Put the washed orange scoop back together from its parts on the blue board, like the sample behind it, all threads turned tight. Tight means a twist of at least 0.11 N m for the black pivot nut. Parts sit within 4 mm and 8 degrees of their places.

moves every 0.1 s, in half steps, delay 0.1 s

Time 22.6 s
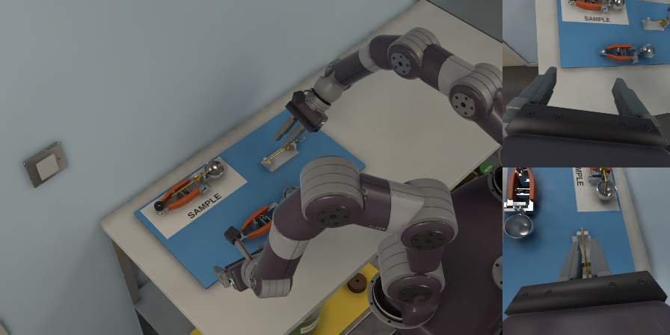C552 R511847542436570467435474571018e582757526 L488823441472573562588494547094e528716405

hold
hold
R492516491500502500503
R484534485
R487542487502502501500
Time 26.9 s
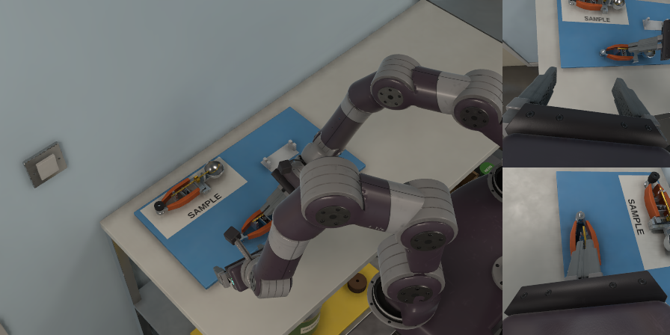C552 R501852492436568466436476573002e569751499 L488824441472573562588494547094e529716405

R503506500
R503502500
hold
hold
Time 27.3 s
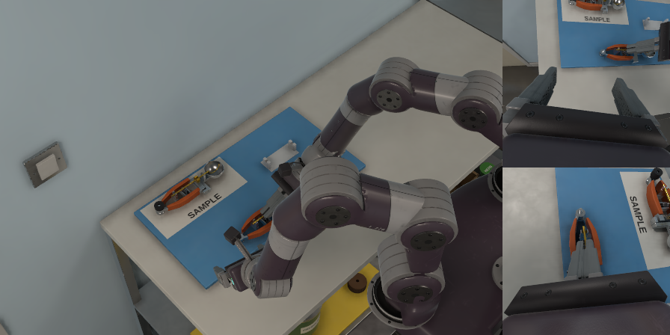C552 R501854492436569466436476573002e569753499 L488824441472573562588494547094e528716405

R503500500500500500510
hold
hold
hold
hold
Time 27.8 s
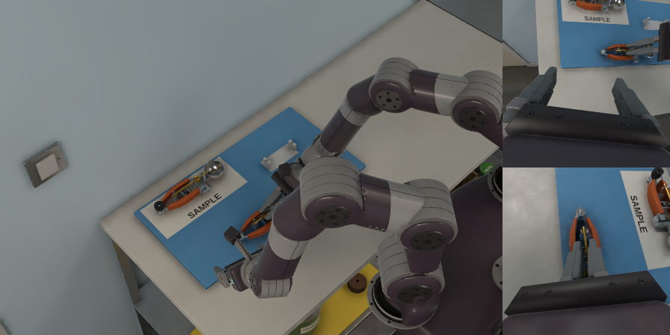C552 R501855492436569466436476573012e569753499 L488824441472573562588494547094e528716405

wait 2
R512478502 L515500517501506496460
R524458502498502499500 L528504538502514488460
R555450505494502498500 L542510562502524481460
R585452506490502497500 L553514578503532474500
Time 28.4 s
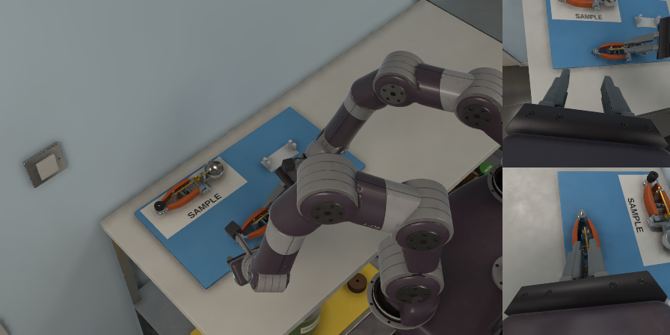C552 R507848492436569466437477574012e572746499 L493825448483575564591487539042e526717408

R606460508485504496500e545444531 L559516586500536472500e475510528
R613470509485508496500 L559518586497540472500
R615478510484512495500 L562520586491542473500
R613482509484514495500 L562522583486542476500
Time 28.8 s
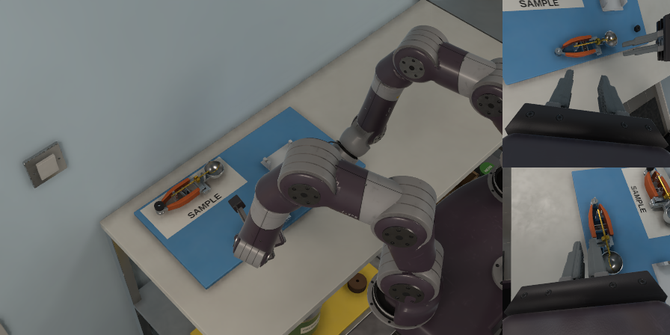C552 R529841494435567463441486580012e582736505 L505829466517577562594468513042e520721421

R613486509484516495500 L557522582484542482500
R609490508484520495500 L557522582482542488500
R589494507485520496500 L556524581479542494500
R567496505488516496500 L554524579478542498500
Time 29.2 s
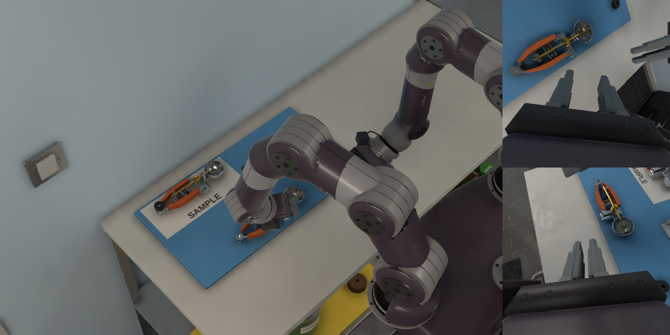C552 R548839496433565465451496587012e591733511 L516834481540581544591459493042e518725435

R537498502493508497500 L550524578476538504500
R514500498 L549524580477536510500
L546524583478534515500
L545522582481530521500
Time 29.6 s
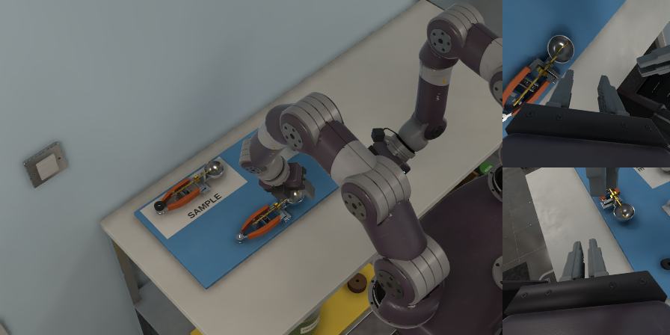C552 R555839497432565466455501590012e597732514 L527840500544589513588460473042e526734458

L543520583483526527500
L544516586486522530500
L543514588491518534500
L541514589496514537500
